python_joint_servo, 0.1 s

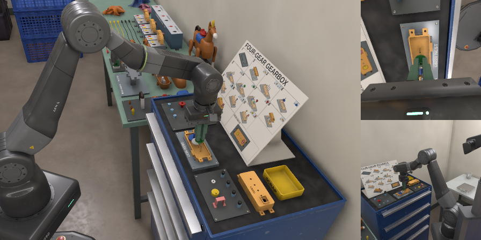R joints -42 42 69 0 69 97, 528 334 76, 0 0 -100, -82 -57 0, 7. Torso joints 499. Base. Camera 658 -455 771, -20 76 -62, 95 29 6
arm.servo_j([-0.735, 0.729, 1.200, -0.004, 1.207, 1.696])
arm.gripper.move(0.007)
torso.move(0.499)
base.move(0.000, 0.000, 0.000)

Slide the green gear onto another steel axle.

arm.servo_j([-0.735, 0.736, 1.207, -0.004, 1.194, 1.696])
arm.gripper.move(0.000)
